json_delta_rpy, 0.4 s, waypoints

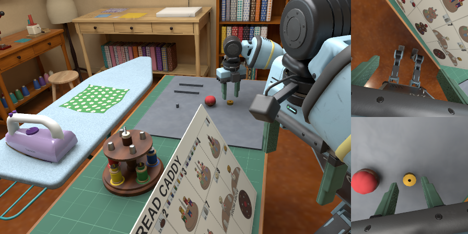R 85 -626 49, 0 -1 -100, -100 5 0, 44. L 362 53 299, 0 0 -100, 0 -100 0, 110. Base. Camera 618 301 592, -25 -82 -52, -94 33 -7

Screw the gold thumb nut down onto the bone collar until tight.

{"right": {"position": {"x": 0.7, "y": 1.2, "z": -28.5}, "rotation": {"roll": 0.4, "pitch": 0.3, "yaw": 5.0}}, "left": {"position": {"x": 0.2, "y": 0.1, "z": -0.1}}, "base": {"forward": -0.1, "left": 0.0, "turn_left": 0.0}}
